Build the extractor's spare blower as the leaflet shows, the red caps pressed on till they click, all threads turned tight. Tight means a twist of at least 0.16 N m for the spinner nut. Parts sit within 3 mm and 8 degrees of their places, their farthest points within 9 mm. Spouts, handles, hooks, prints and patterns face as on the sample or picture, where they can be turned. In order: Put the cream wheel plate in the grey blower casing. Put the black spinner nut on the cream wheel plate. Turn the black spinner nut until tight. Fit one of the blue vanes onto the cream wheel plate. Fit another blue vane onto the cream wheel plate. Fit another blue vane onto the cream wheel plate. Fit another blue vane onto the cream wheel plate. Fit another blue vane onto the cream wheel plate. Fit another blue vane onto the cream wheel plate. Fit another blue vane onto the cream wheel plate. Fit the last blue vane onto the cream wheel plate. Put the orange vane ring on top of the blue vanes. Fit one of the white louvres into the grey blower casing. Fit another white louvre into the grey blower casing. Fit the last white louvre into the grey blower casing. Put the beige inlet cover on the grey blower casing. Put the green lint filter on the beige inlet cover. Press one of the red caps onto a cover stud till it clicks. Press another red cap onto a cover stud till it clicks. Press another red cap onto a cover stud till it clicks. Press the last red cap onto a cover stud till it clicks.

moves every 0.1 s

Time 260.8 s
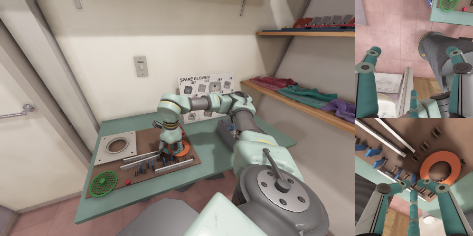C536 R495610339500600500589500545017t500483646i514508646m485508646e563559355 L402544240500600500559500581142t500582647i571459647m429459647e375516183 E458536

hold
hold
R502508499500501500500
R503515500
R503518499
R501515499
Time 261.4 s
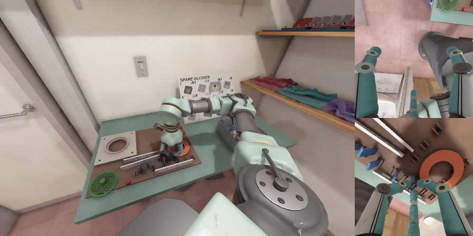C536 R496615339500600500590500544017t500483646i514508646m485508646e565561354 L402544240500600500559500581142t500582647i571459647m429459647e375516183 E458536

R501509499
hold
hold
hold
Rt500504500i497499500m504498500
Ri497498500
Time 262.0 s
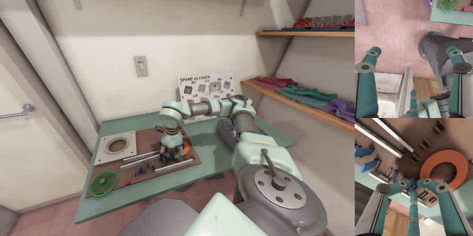C536 R496617339500600500590500544016t500484646i514508646m486508647e565563354 L402544240500600500559500581142t500582647i571459647m429459647e375516183 E458536

Rt500504500i496498500m504498500
Rt500505500i496498500m504497500
Ri496498500m504497500
Rt500499500i498499500m505497500
Rt500504498i495496497m506497497
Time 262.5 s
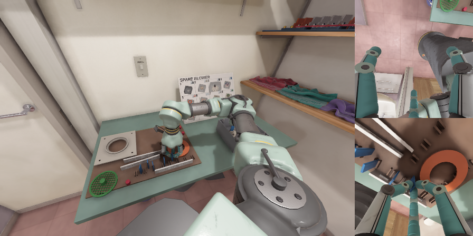C536 R496617339500600500590500544006t500488647i510506647m491505647e565563354 L402544240500600500559500581142t500582647i571459647m429459647e375516183 E458536

Rt500514492i485490489m515491489
Rt500522486i477485481m522486481
Rt500523485i477485481m523485480
Rm521485481
Rt500521487i477486481m523485480
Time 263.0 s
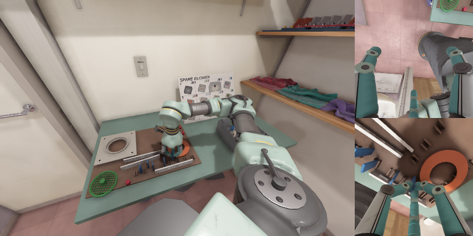C536 R496617339500600500590500544000t500491645i506505644m495505645e565563354 L402544240500600500559500581142t500582647i571459647m429459647e375516183 E458536

hold
hold
R501485500
R504472501500502500500
R516460506500509500500
R531458511500516500500
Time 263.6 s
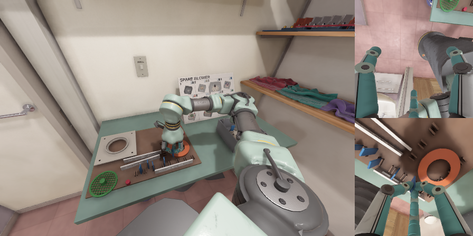C536 R498610340500600500591500541000t500491645i506505644m495505645e567559354 L402544240500600500559500581142t500582647i571459647m429459647e375516183 E458536

R545464517500522500500
R553472521500523500500
R557481523500524499500
R558486524500524499500
R558489523500524499500
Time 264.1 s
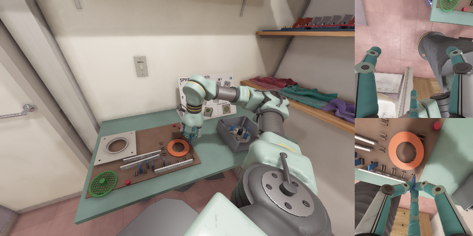C536 R518598348500600500599500511000t500491645i506505644m495505645e589554343 L402544240500600500559500581142t500582647i571459647m429459647e375516183 E458536

R559490523500523500500
R559491523500523500500
R559491523501523499500
R559491523501524499500
R559491523500524499500
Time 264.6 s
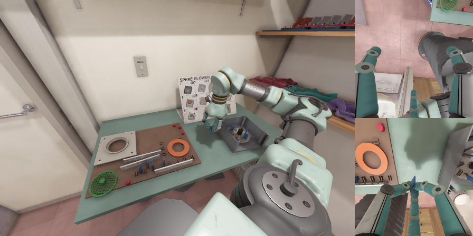C536 R547594360499600500596500470000t500491645i506505644m495505645e607553327 L401544240500600500559500581142t500582647i571459647m429459647e375516183 E458536

R559491524500524499500e520502478
R559493524500523499500
R558498523501523499500
R557505522501523499500
R548519519501521499500
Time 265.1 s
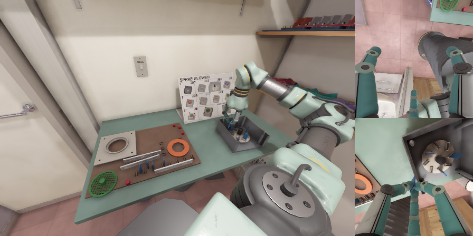C536 R573593371500600499578500438000t500491645i506505644m495505645e614554317 L401544240500600500559500581142t500582647i571459647m429459647e375516183 E458536

R538533514501519500500
R522538508500512500500e505511493 Le500500502
R509534502e502510496
R501521499e501506498
Re500503499
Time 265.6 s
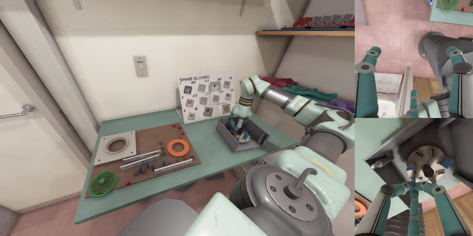C536 R583607375500600499566500425000t500491645i506505644m495505645e616557314 L401544240500600499559500581142t500582647i571459647m429459647e374516183 E458536

R499500498501500500500
hold
hold
hold
R500498499
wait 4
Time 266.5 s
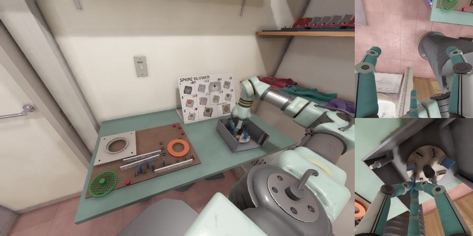C536 R583608375500600500566500425000t500491645i506505644m495505645e617557313 L401544240500600500559500581142t500582647i571459647m429459647e374516183 E458536

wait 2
R500503498501500500500
R500507498502501501500
R500511498
R500511499
R500511499
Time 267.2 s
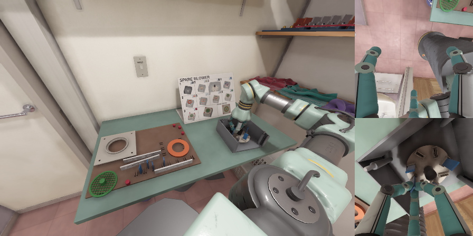C536 R583612375499600502566502424000t500491645i506505644m495505645e617558312 L401544240500600500559500581142t500582647i571459647m429459647e374516183 E458536

R500511499
R500509499
hold
hold
hold
R500502498t500518489i480487484m520486483
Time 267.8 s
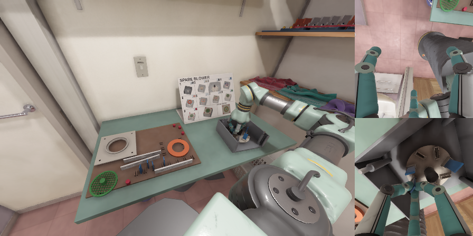C536 R583614376499600502565502424000t500491645i506505644m495505644e617559313 L401545240500600500559500581142t500582647i571459647m429459647e375516184 E458536

R500499498t500508495i491493493m509493492
R500498498t500496500i504500501m495500500
R500496499t500492501i509503502m490503502
R500484498t500492502i509503503
R499469498500499500500i508503502m493503502
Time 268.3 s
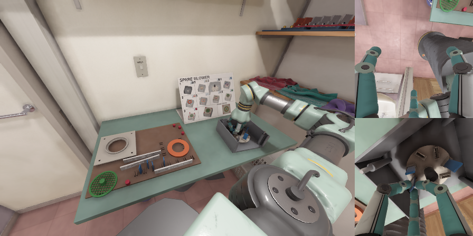C536 R583612375499600501566502424013t500484646i512507646m488507646e617558312 L401544240500600499559500581142t500582647i571459647m429459647e374516183 E458536

R492455495501496500500t500498501i503502501e496494507
R482449491500491499500
R468455485500487499500t500501499
R457467479500484499500
R448482475500483500500t500501500
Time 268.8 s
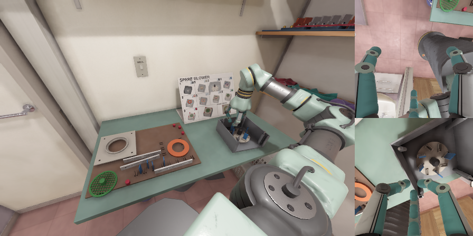C536 R573593371499600502576502435018t500483646i515509646m485509647e615554316 L401544240500600499559500581142t500582647i571459647m429459647e375516183 E458536

R445492474499483500500
R444501473499483500500
R444505473499482500500
R443507473500482500500
R443507473500482500500
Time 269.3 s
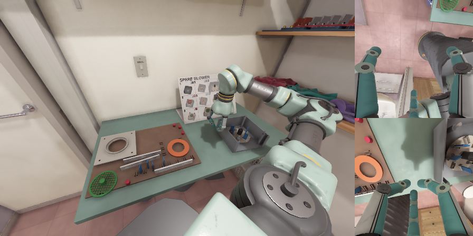C536 R551593361500600501589501455018t500483647i515509646m485509647e608553326 L401544240500600499559500581142t500582647i571459647m429459647e375516183 E458536

R443507473500483500500
R444507473499483500500
R444507474499483501500e458499534
R444507473499483501500e454498534 Le500500501
R444507473500483501500e449498533
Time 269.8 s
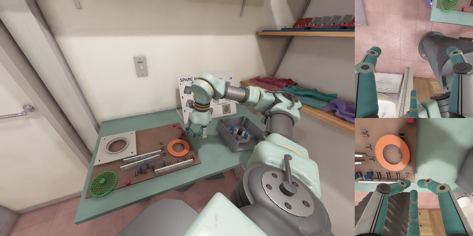C536 R523598348500600501599500484018t500483647i515509646m485509647e591553341 L401545240500600500559500581142t500582647i571459647m429459647e375516183 E458536

R444508473500482500500
R444508473499482500500
R444510473499482500500
R446513474499483500500
R450518476500484501500
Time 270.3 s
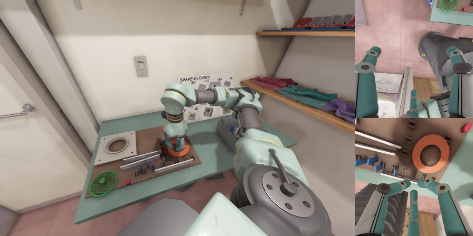C536 R497602337501600500599499511018t500483647i515509646m485509647e564554355 L402544240500600500559500581142t500582647i571459647m429459647e375516183 E458536

R463522482500487501500
R477523488500491501500
R491516495
R498507498
hold
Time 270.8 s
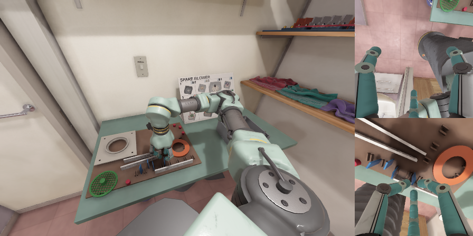C536 R487610332500600500597500524018t500483647i515509646m485509647e552559357 L402544240500600500559500581142t500582647i571459647m429459647e375516183 E458536

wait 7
R501499500
hold
hold
hold
R502507499
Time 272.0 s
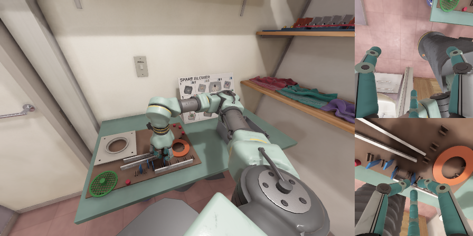C536 R487610333500600500597500524018t500483647i515509646m485509647e552559357 L402544240500600500559500581142t500582647i571459647m429459647e375516183 E458536

R503515499500501500500
R503519499
R502515500500501500500
R501509499
hold
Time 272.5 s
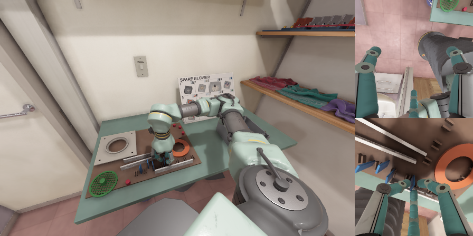C536 R487617333500600500597500523018t500483647i515509646m485509647e553563357 L402544240500600500559500581142t500582647i571459647m429459647e375516183 E458536

hold
hold
Rt500505500i497498500m504498500
Ri496497500
Rt500506500m504498500
Rt500506500i496497500m505497500
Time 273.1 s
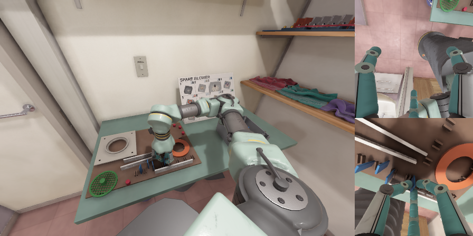C536 R487617332500600500597500523010t500488647i512507647m488507647e553563357 L402544240500600500559500581142t500582647i571459647m429459647e375516183 E458536

Rt500506500i496498500
Rt500502499i498499499m502499499
R501499500t500510494i488493492m511493492
Rt500518488i478486483m521487483
Rt500523484i474483478m525484478
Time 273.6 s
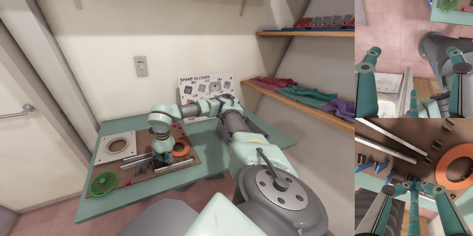C536 R487617333500600500597500523001t500491646i506506644m494506644e553563357 L402544240500600500559500581142t500582647i571459647m429459647e375516183 E458536

Rt500522485i477485481m523485481
hold
Rt500521486
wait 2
R501485499
R503470500
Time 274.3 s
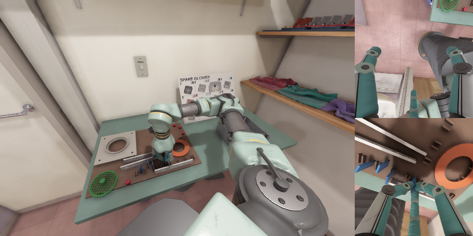C536 R487616333500600500597500523000t500492646i505506644m495506644e553562357 L402544240500600500559500581142t500582647i571459647m429459647e375516183 E458536

R510455503500501500500
R521449506500503500500
R535453511500504500500
R548463516500505500500
R556476519500505500500
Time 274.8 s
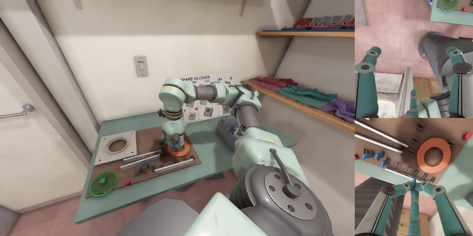C536 R501596337500600500598500518000t500492646i505506644m495506644e565551354 L402544240500600500559500581142t500582647i571459647m429459647e375516183 E458536

R560485521500505500500
R562493522500504499500
R562497522500505499500
R562498522500505499500
R562498521500505499500
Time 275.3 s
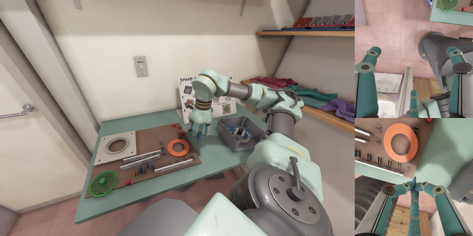C536 R528593347500600500599501510000t500492646i505506644m495506644e593552340 L401544240500600500559500581142t500582647i571459647m429459647e375516183 E458536

R562498521500504499500
R561498521501504499500
R561498521501505500500
R562498521501505500500
R562498521500505499500e525503468
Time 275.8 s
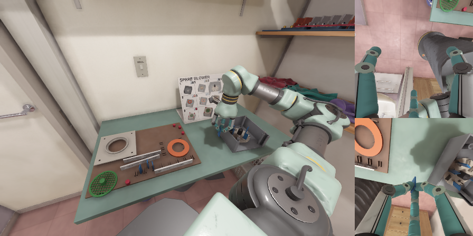C536 R556593357499600500600501503000t500492646i505506644m495506644e611555322 L401544240500600500559500581142t500582647i571459647m429459647e375516183 E458536

R562499521500504499500e519502472
R560502521500504499500e516502475
R559508520501504499500e514501478
R555519518501505499500e511502480
R548528516501505499500e508506484 Le500500502
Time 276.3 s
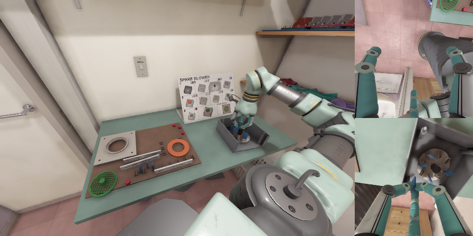C536 R583598366500600500600500496000t500492646i505506644m495506644e619556310 L401544240500600500559500581142t500582647i571459647m429459647e375516183 E458536

R532533510e504509491
R515531504
R503521500
hold
hold
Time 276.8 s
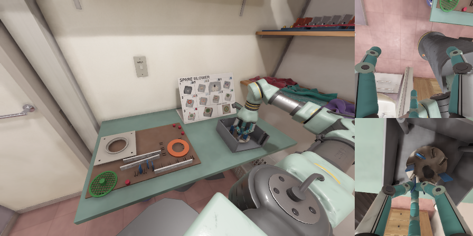C536 R588609368500600500600500494000t500492646i505506644m495506644e620559306 L401544240500600500559500581142t500582647i571459647m429459647e374516183 E458536

R500498498
hold
hold
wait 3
R499497498
hold
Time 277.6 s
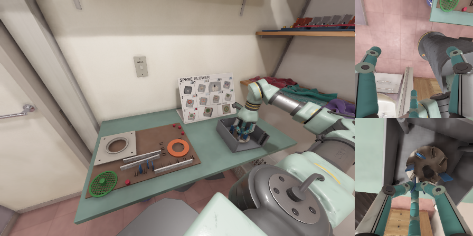C536 R588608368500600500600500494000t500492646i505506644m495506644e620559306 L401544240500600500559500581142t500582647i571459647m429459647e374516183 E458536

hold
hold
R499503498501500502500
R498508498502501503500
R499511498
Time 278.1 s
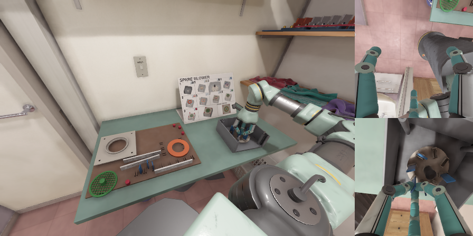C536 R588610368498600501600502493000t500492646i505506644m495506644e621560305 L401544240500600500559500581142t500582647i571459647m429459647e374516183 E458536

R499511498
R500511498
R499511498m522484482
R500509498
hold
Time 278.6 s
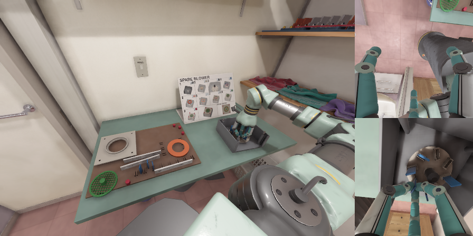C536 R588614369498600503600503493000t500493645i505507644m495507644e621561305 L401545240500600500559500581142t500582647i571459647m429459647e375516184 E458536

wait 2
R500502498t500516491i483487487m517487487
R500499498t500505497i494495496m506495496
Rt500499500i501500500m499500500
R500498498t500498500i502501500m498501500
R500493498t500497500i502502500m497502500e500502500
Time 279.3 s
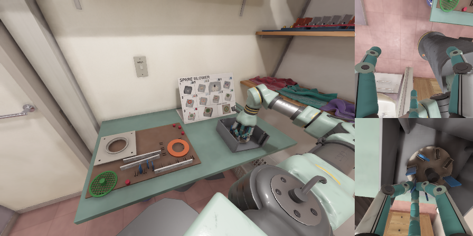C536 R588614368498600502600503493004t500490646i507508644m493508644e621561304 L401544240500600499559500581142t500582647i571459647m429459647e374516183 E458536

R500486498t500497500i502501500
R500478499m499500500
R500475499t500497499i502500500m499500500
R500481499t500497500i504500501m497500501
Rt500497501i505500502m496500502
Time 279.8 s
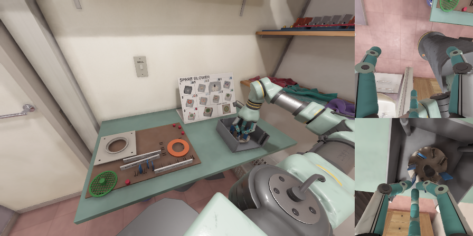C536 R588606368497600502600503493010t500486645i510508645m491508644e621559305 L401544240500600500559500581142t500582647i571459647m429459647e374516183 E458536

R500496499t500497501m495500502
Rt500498501
Ri502500501
R499497498t500497500i504502500m496502500
R492488495t500497500
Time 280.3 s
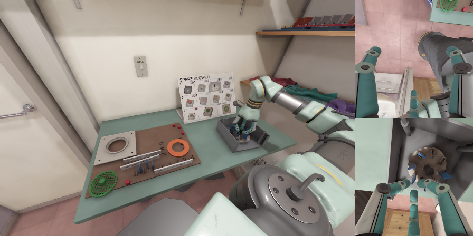C536 R587605368498600502600503493019t500482646i515509646m485509646e621559305 L401544240500600500559500581142t500582647i571459647m429459647e374516183 E458536

R481478492
R464477486e493498513
R450482481e490500519
R441490477500499500500e487502523
R439495476e483501527
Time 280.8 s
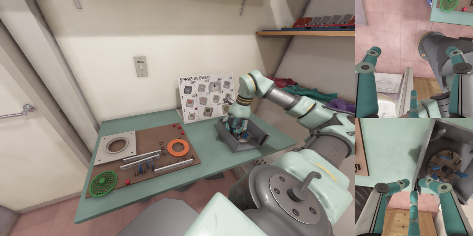C536 R568598361498600502600502494023t500480647i517510646m483510646e618558311 L401544240500600500559500581142t500582647i571459647m429459647e375516183 E458536

R438498476
R438498476
R438498476
R438498475499500500500
R438499475
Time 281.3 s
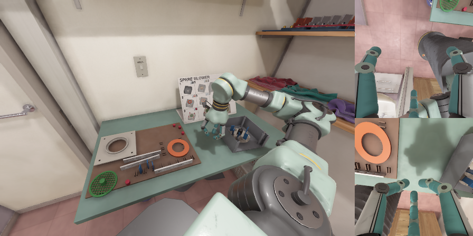C536 R540598351499600502600501494023t500480647i517510646m483510646e607556326 L401544240500600500559500581142t500582647i571459647m429459647e375516183 E458536

R438499476
R438499476
R438498476
R438498476e439486538
R438498476499500500500
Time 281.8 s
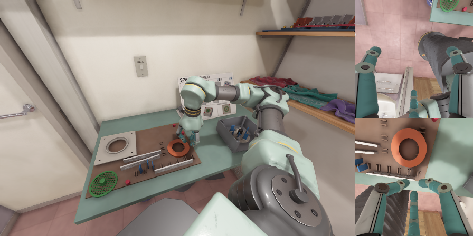C536 R515598342499600501600501494023t500480647i517510646m483510646e585550345 L401544240500600499559500581142t500582647i571459647m429459647e375516183 E458536

R438498476
R438499476
R439499476
R439500476
R439502476499499501500
